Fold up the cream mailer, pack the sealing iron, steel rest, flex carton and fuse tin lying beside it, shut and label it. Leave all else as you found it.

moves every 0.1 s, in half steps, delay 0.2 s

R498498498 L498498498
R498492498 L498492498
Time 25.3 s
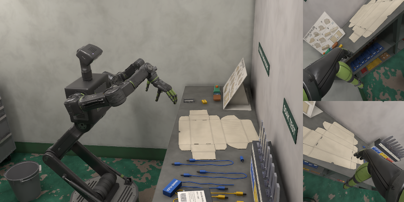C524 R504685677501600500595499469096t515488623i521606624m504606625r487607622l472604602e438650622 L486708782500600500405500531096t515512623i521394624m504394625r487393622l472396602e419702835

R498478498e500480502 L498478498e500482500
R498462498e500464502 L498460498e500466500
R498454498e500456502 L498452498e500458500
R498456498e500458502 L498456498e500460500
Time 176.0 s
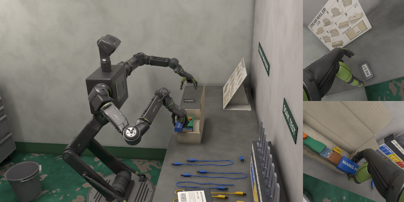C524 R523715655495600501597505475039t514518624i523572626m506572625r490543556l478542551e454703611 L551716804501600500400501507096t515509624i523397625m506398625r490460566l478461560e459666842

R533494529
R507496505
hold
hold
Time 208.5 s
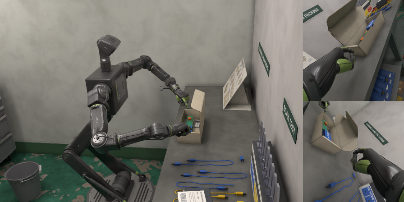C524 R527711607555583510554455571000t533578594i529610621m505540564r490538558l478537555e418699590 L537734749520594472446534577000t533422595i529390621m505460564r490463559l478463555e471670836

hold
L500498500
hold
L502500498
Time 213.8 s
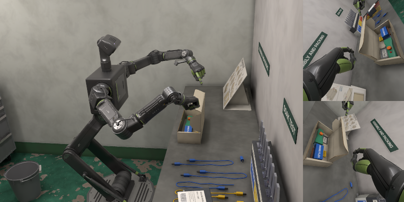C524 R538685626536593502561475575000t533578594i529610621m505540564r490538558l478537555e445683594 L565683743532593482479525594000t533422595i529390621m505460564r490463559l478463555e490659821

Lt492551531i496503503m500481549r500499503l501499501
Lt486574525i496504503m501451557l501500501
Lt486564511m501438542r500498506l501500502
Lt489544498m501454514l500499504
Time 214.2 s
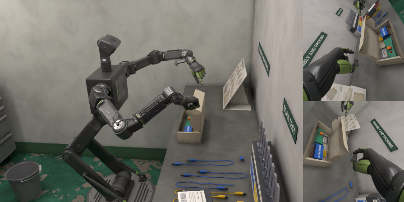C524 R538685625536593502561475575000t533578594i529610621m505540564r490538558l478537555e445683594 L565683743532593482479525594015t529454621i526391623m505456599r490462560l478462555e490659821

Lt494521495m501474500
Lt497510497
hold
Rt500498504i500500501m500500502 Lm500498500
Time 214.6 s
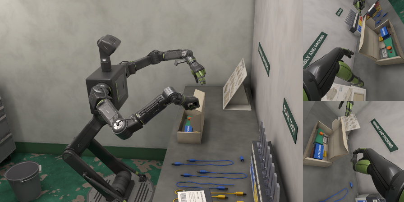C524 R538685625536593502561475575000t533578594i529610621m505540564r490538558l478537555e445683594 L565683743532593482479525594096t516509624i524394624m506400626r490460565l478462558e490659821

Rt498483517i498499501m500498514r500500501
Rt492450532i496497503m500513544r500500503l500500501
Rt488424526i496496502m501547557l501501503
Rt486432512i497497502m501559544r500502506l501501504
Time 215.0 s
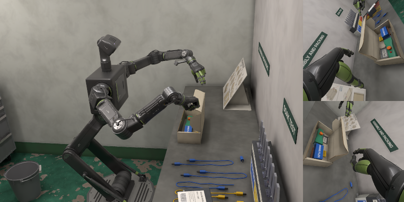C524 R538685625536593502561475575000t532569605i528610622m505538572r490538559l478537555e445683594 L565683743532593482479525594096t515512623i524394624m507394625r490460566l478461559e490659821

Rt488454498m501550518r500502506l501501504
Rt493478496m501529502
Rr500501501
hold
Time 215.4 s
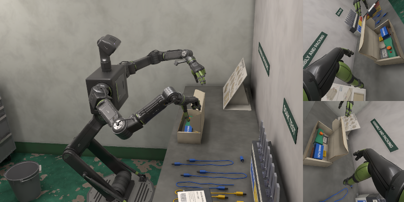C524 R538685625536593502561475575093t517494624i524607624m506597625r491540565l479538559e445683594 L565683743532593482479525594096t515512623i524394624m507394625r490460566l478461559e490659821

Rm500502500
hold
hold
Rr500500501
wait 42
R500498504 L498498496500500502500
R512504521509500505500 L501504476495500509500
R526512537517500510500 L507512453488500515500
